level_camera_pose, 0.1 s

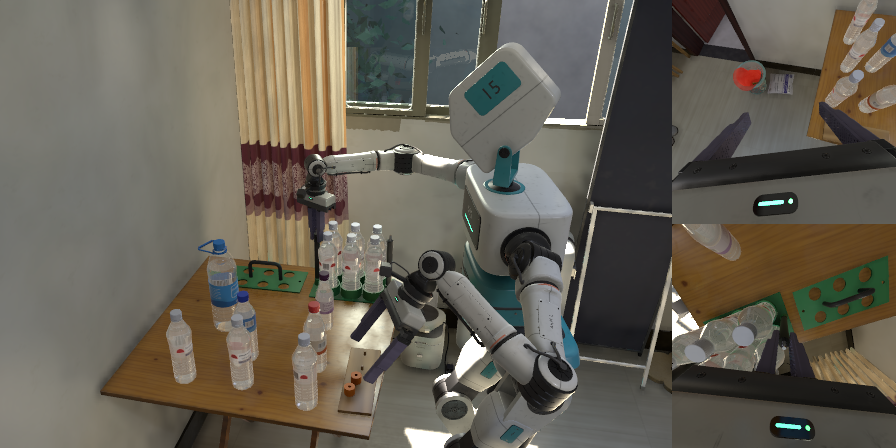R -71 994 1801, 0 100 0, -78 0 63, 18. L 54 866 1038, -57 82 -10, -17 0 99, 128. Base. Camera 1876, 0 46 89, 100 1 0
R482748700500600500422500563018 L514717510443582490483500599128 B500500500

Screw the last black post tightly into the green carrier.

R482749700500600500459500591000 L513717510
